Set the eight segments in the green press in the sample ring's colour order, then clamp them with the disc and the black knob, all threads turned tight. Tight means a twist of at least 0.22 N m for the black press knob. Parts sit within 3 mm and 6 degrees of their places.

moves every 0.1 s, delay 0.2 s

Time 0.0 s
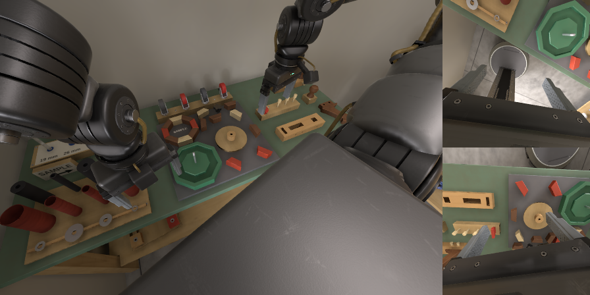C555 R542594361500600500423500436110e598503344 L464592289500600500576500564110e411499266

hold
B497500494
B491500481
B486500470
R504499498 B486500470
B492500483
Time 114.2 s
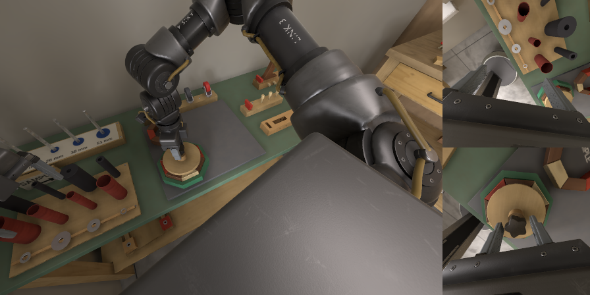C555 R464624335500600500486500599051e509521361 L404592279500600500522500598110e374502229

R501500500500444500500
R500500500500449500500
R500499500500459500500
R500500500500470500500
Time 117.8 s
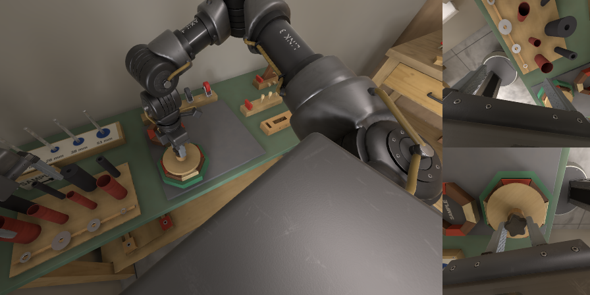C555 R464624335500600500559500419038e511529364 L404592279500600500522500598110e374502230

R500504500500537500500
R500504500500530500500
R500504500500523500500
R500504500500516500500
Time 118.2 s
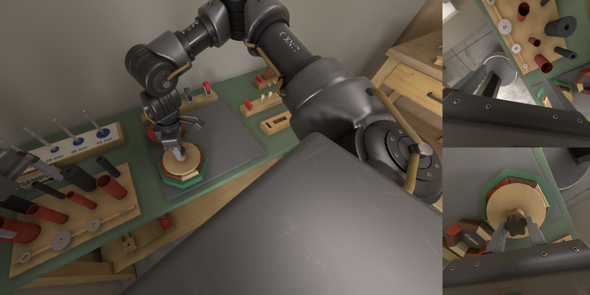C555 R464624335500600500508500400038e511531365 L404592279500600500522500598110e374502229

R500504500500511500500
hold
hold
hold
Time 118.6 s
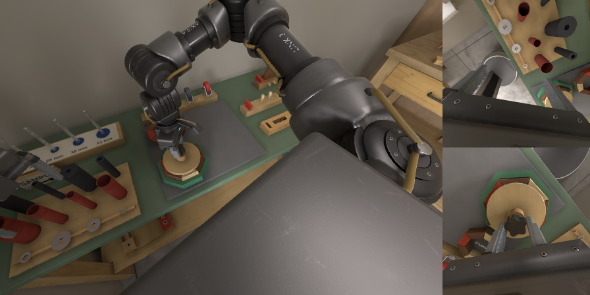C555 R464624335500600500489500401038e511532365 L404592279500600500522500598110e374502230

R501502500500501500500
R501500500500500500532
hold
hold
hold
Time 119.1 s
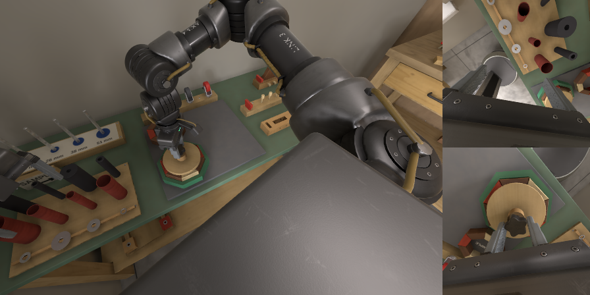C555 R464624335500600500488500401048e512532365 L404592279500600500522500598110e374502229

hold
hold
R500499500e500494499
R500493500e499485496
R500485500e500476494
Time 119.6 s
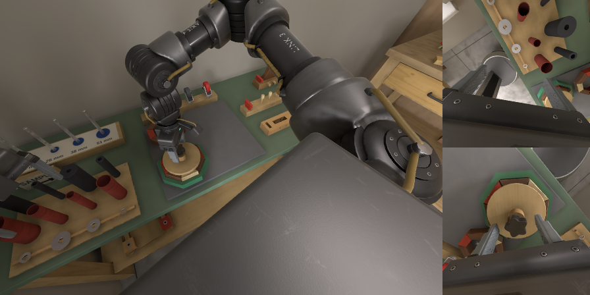C555 R464624335500600500488500401070e512532365 L404592279500600500522500598110e374502229

R500473499e503472493
R500463500e507470493
R500455500e511468493
R500453500e512466491
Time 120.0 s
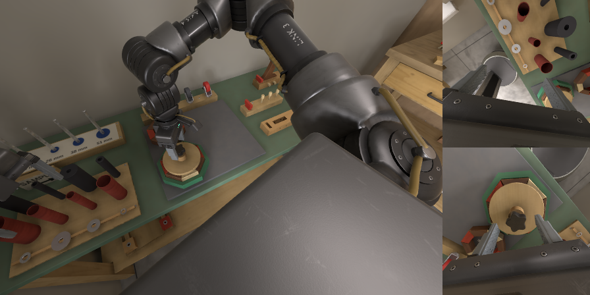C555 R464619335500600500488500401070e512524363 L404592279500600500522500598110e374502229

R500457500e511465488
R500465500e509467487
R500476499e506476490
R500487499
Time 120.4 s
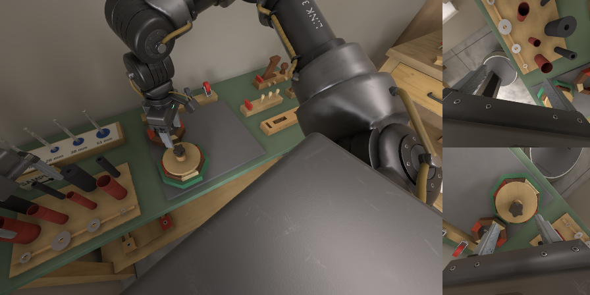C555 R464601335500600500488500401070e517511360 L404592279500600500522500598110e374502229

R500495500
hold
hold
hold
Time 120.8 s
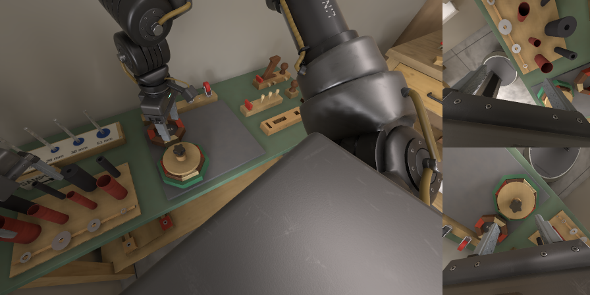C555 R464594335500600500488500401070e518505357 L404592279500600500522500598110e374502230

hold
hold
hold
hold
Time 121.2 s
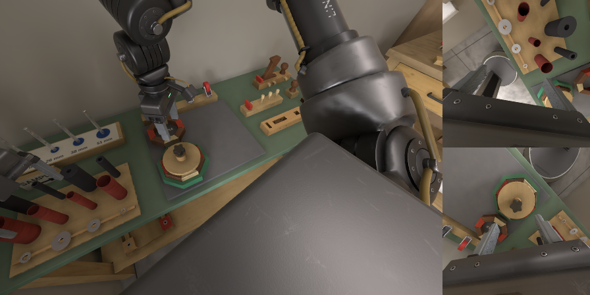C555 R464594335500600500488500401070e518505357 L404592279500600500522500598110e374502229

hold
hold
hold
hold
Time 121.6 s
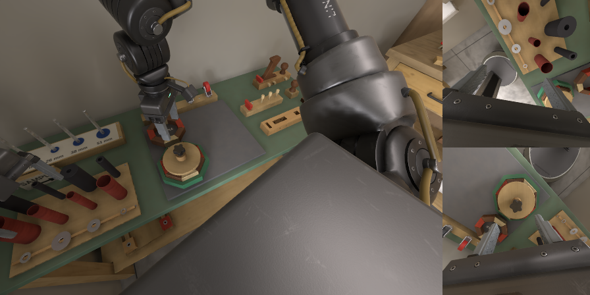C555 R464594335500600500488500401070e518505357 L404592279500600500522500598110e374502229

hold
hold
hold
hold
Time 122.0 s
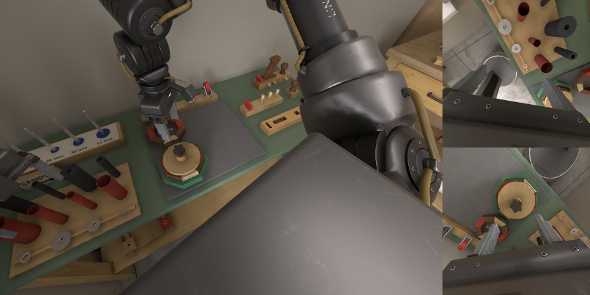C555 R464594335500600500488500401070e518505357 L404592279500600500522500598110e374502229

done
